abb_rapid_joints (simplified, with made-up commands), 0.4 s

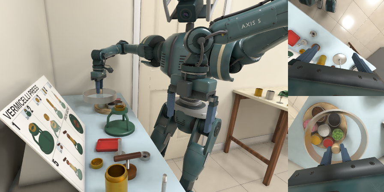R joints 81 97 -88 127 -94 83 -96, 300 -408 125, 0 0 -100, 81 59 0, 27. L joints -36 129 35 119 115 -69 48, 386 262 216, 0 0 -100, 0 100 0, 110. Torso joints 411. Base. Camera 769 489 417, -65 -69 -31, -74 67 4
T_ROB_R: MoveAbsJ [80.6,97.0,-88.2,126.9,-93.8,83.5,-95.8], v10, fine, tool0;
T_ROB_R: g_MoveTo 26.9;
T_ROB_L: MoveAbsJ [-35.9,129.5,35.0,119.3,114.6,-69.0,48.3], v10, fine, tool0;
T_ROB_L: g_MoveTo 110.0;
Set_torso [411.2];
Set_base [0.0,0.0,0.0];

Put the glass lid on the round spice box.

T_ROB_R: MoveAbsJ [79.6,105.8,-95.5,137.6,-99.5,77.8,-93.1], v200, fine, tool0;
T_ROB_R: g_MoveTo 0.1;
T_ROB_L: MoveAbsJ [-36.1,129.5,34.9,119.4,114.5,-68.8,48.3], v10, fine, tool0;
Set_torso [412.3];
